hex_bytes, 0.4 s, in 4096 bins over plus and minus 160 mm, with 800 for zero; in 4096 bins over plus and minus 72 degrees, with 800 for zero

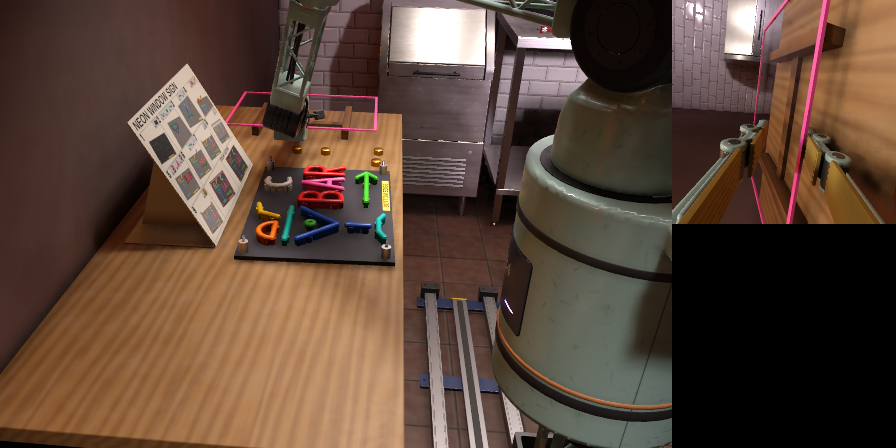R -91 646 1802, 6 36 93, -2 93 -36, 48. Base. Camera 694, 1 48 88, 100 -2 0

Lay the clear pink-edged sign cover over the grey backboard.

7FC8038057FC7FF7FFFFF800800800
